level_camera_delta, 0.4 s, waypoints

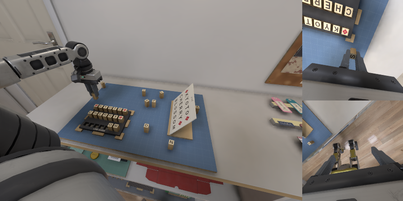R 286 168 11, 0 100 0, 80 0 -60, 110. L -285 354 472, 0 100 0, -98 0 19, 17. Base. Head 37 40. Camera 432, 0 65 76, 100 0 0

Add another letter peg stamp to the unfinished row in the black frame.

L517478471500470500483 B500500500
